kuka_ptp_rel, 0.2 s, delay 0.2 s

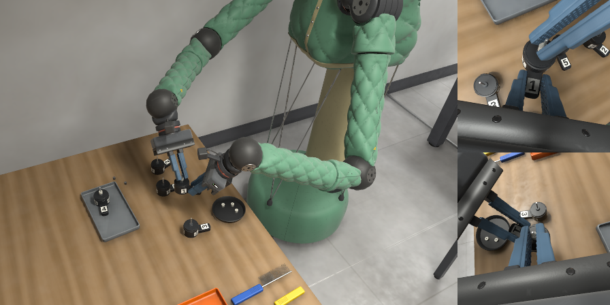R joints 59 -14 -60 58 -108 63 -40, 803 483 940, -5 72 -69, 100 7 0, 9. L joints 13 32 11 105 -126 86 -28, 771 505 902, 54 -34 -77, -53 -85 0, 21. Torso joints 722. Camera 1071 1335 1829, -32 -67 -66, -93 37 7

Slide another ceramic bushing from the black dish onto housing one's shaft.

R: PTP_REL {A1 0.00, A2 -0.02, A3 0.03, A4 -0.08, A5 0.05, A6 -0.02, A7 -0.08}
R: GRIP(6.9)
L: GRIP(0.1)
